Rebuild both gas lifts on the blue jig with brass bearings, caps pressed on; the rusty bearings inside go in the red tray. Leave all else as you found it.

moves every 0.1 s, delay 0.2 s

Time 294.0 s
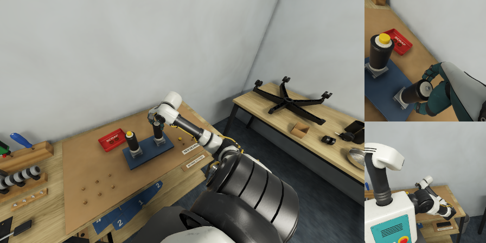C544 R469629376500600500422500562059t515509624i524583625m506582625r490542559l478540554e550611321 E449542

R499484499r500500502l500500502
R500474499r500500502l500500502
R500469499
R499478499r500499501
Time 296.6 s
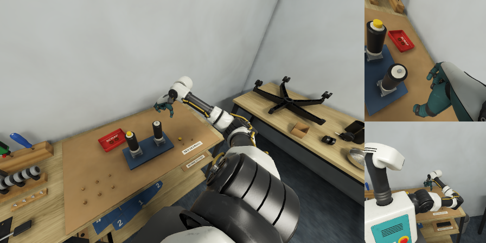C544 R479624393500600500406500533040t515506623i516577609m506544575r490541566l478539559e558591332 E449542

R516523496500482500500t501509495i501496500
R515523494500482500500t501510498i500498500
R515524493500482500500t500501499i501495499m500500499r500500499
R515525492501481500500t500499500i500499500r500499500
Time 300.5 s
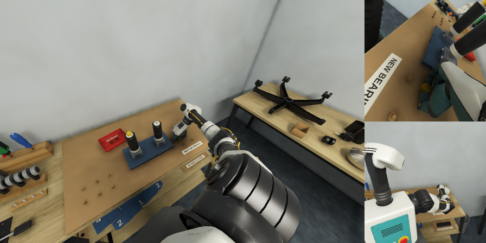C544 R501673385500600500414500449009t517529606i518563607m506544573r490540565l479539559e545605328 E449542

Rm500500497l500500498
Rm500500497r500500497l500500498
R500495499m500500497r500500497l500500498
R500491499
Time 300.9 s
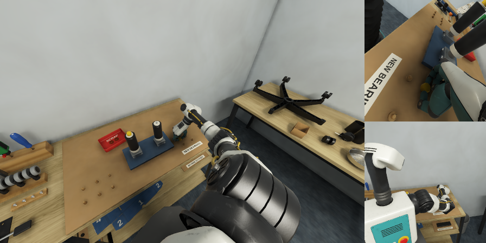C544 R501673385500600500414500449007t517531606i518562607m506544569r490540562l479540555e545605328 E449542

R500484498m501500497r500501497l500501498
R500477498
R500464499501501500500m500500497l500501498
R499453499500502500500m500501498r499501499
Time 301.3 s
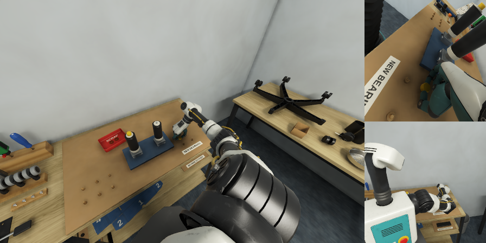C544 R501669385500600500414500449007t518531606i518563608m506544565r490541558l479540553e547604328 E449542

R496444500500503501500
R493443500500504501500
R490442501500504500500r500501499l500501499
R485444502499504500500
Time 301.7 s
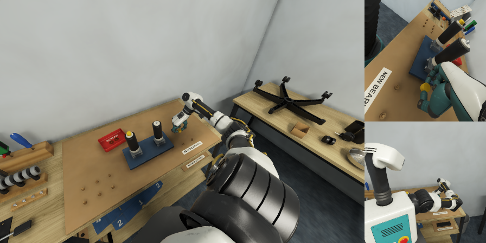C544 R500649386500600501412500452008t518531606i518563608m507545563r490542557l478541551e557595331 E449542

R475447503499504500500
R467454502500504500500
R458464495500503500500
R454472487500503500500
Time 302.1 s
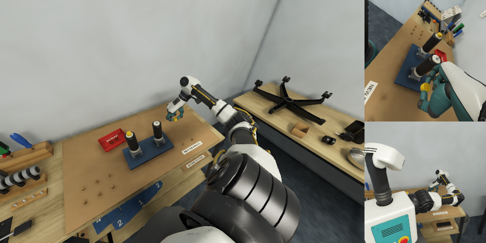C544 R491627387500600500409500458008t518531606i518563608m507545563r490542556l478542551e558587335 E449542

R456483478500503500500
R463492473500503501500
R477504478
R490511487
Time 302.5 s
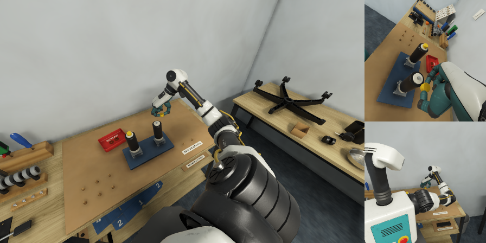C544 R474617381500600500408500462008t518531606i518563608m507545563r490542556l478542551e544593336 E449542

R496510494500500500500
R499503498
hold
hold
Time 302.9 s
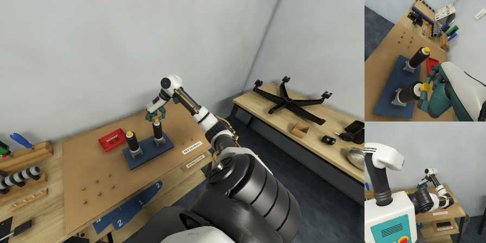C544 R469621376500600500407500463008t518531606i518563608m507545563r490542556l478542551e541598334 E449542

R500502499
R499506500
R499506499
R499504499
R500505499
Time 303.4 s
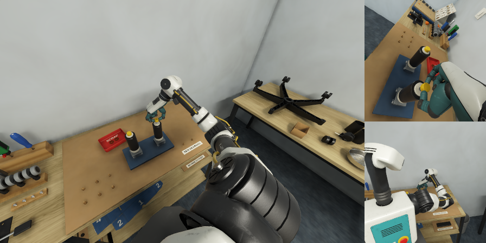C544 R469622377500600500407500463008t518531606i518563608m507545563r490542556l478542551e541599333 E449542

R500505498
hold
R500500499
Rt500504498r500501500
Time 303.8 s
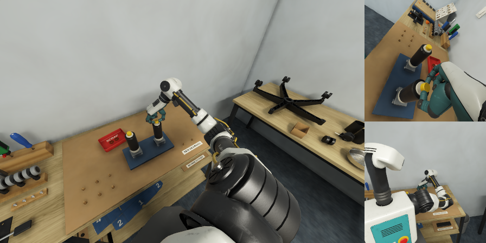C544 R468625377500600500407500463008t518531606i518562607m507545563r490542556l478542551e541600333 E449542

hold
Rt500503499i501495498
Rt500501499i500498499r500499500
Rt500499500i500501500r500499500
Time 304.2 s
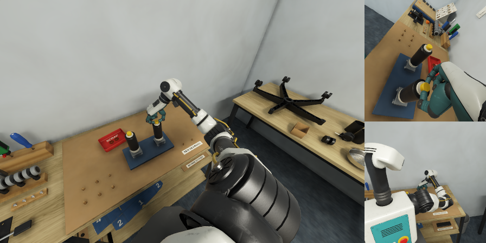C544 R468626377500600500407500463007t518531606i518562607m507545563r490543556l478542551e541600333 E449542

Rt500496501i500503500
R500498499t499494501i499505500
Rt499493501i499507500m500499505r500499504l500498504
Rt499496499i499505500m500498507l500499503
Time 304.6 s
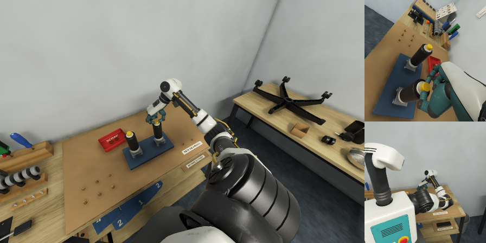C544 R469626377500600500407500463010t518530606i518564608m507545563r490542556l478542550e541600333 E449542

Rt500499499i500502500m500499509r500499507l501498506
Rr500499505l501499502
Rt500501500m500501504r500499505l501498503
Rr500500502l501499503
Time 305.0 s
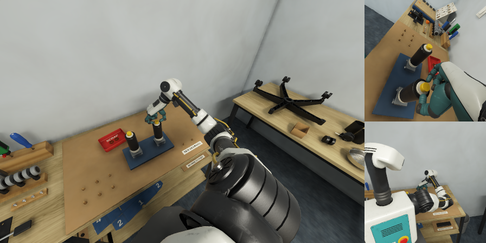C544 R469626377500600500407500463018t517524606i517570608m507543570r490541560l478540554e541600332 E449542

R500496498r500500502
R500492498l500500502
R500488499
R499487498
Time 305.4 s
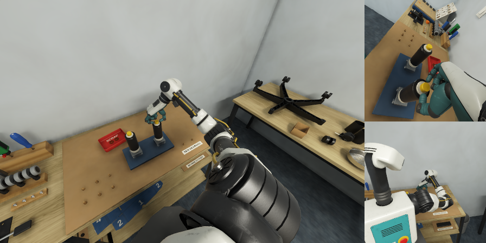C544 R469626377500600500407500463017t517524606i517570608m507544573r490540565l479539558e541600333 E449542

R495490496
R490493494m500500501
R487497493l500500501
R488500493
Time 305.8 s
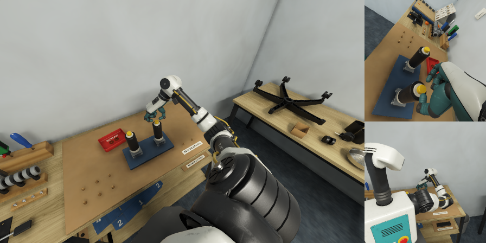C544 R468621376500600500407500463017t517525606i517570608m507544574r490540566l479539559e540599333 E449542

R493504495
R497506497
R500508499
R501510499
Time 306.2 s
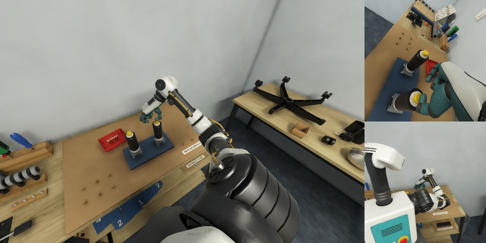C544 R463622374500600500407500463017t517525606i517570608m507544574r490540566l478539560e535602332 E449542

R500513499
R499514499t500498503
R499514499
R499515499t501497505
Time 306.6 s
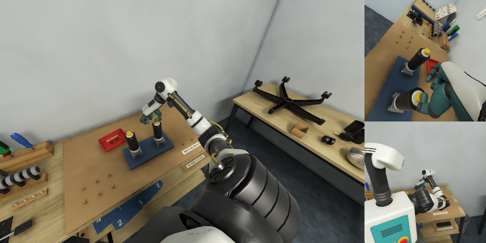C544 R463624375500600501407500463015t517526603i517570608m507544574r490540566l478539560e534603332 E449542

R498515499t501496505
Rt501495506
R498515499498500501500t501494507
hold
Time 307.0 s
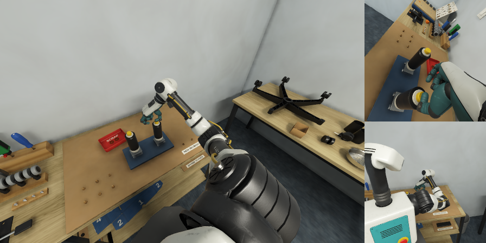C543 R463624376501600502407501463015t516527602i517570608m507544574r490540566l478539560e534603333 E449542

Rt501494508
R499514499t501486509i499507500
R499510499t498475515i497516512
R499504499t498466519i498523518
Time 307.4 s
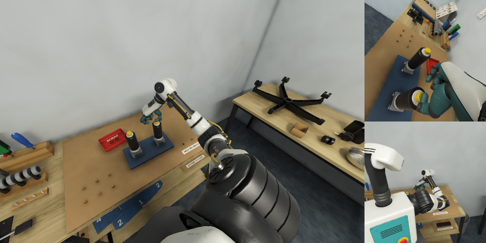C543 R463624376501600502407502463016t517526602i517570608m507544574r490540566l478539560e534603333 E449542

R501494501t494463516
R506485504t499464511
R516475510t501464504
R521462514t501491499
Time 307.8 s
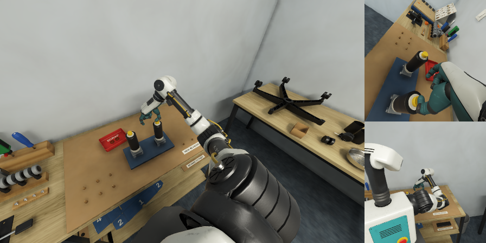C543 R462621375500600502407501463030t517522615i514590623m507544574r490540566l478539560e534602334 E449542

R526456514t500508501
R526460513t499512502
R522469512t499509501
R515480509
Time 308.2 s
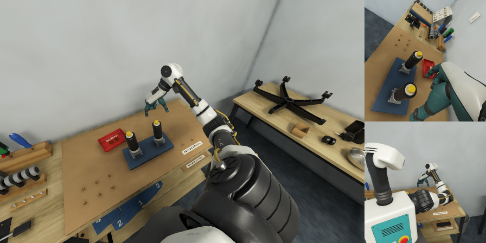C544 R469609378500600500407500463066t516488623i515594626m507544574r490540566l478539560e540592337 E449542

R508490505
R503496501t500501500
hold
R500498498
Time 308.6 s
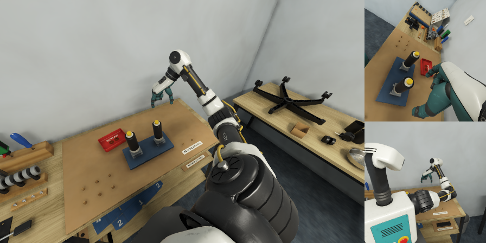C544 R477598384500600500407500463055t515499624i515594626m507544574r490540566l478539560e543585341 E449542

hold
hold
hold
R500499498
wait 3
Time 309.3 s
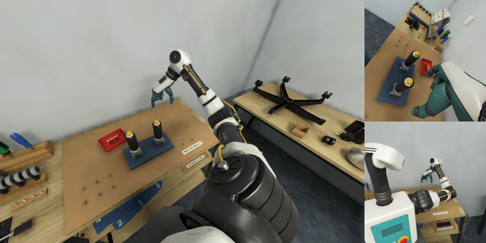C544 R478598384500600500407500463055t515499624i515594626m507544574r490540566l478539560e543585340 E449542

hold
hold
hold
hold
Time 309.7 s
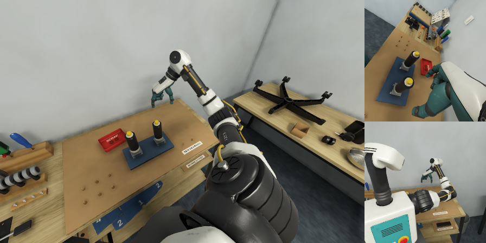C544 R478598384500600500407500463055t515499624i515594626m507544574r490540566l478539560e543585340 E449542

hold
hold
hold
hold
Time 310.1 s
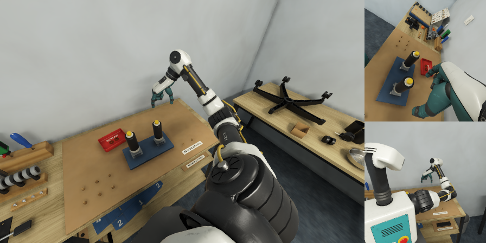C544 R478598384500600500407500463055t515499624i515594626m507544574r490540566l478539560e543585340 E449542

done
